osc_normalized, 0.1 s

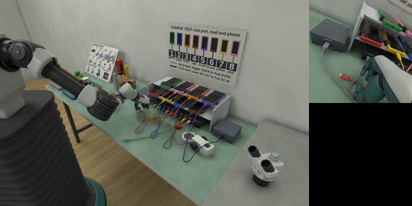R 360 -536 784, 17 12 -98, 60 -80 0, 10, tips 17 29 106, 18 65 108, 7 43 74, -10 40 66, -21 39 59. Base. Camera -634 -709 1442, 85 8 -52, 7 -100 -4

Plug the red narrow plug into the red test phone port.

[0.041, 0.022, -0.023, 0.000, 0.000, 0.000, 0.81, 0.000, 0.007, 0.000, 0.000, -0.006, 0.000, 0.000, 0.000, 0.000, 0.000, 0.000, 0.000, 0.000, 0.000, 0.000, 0.000, 0.000, 0.000]
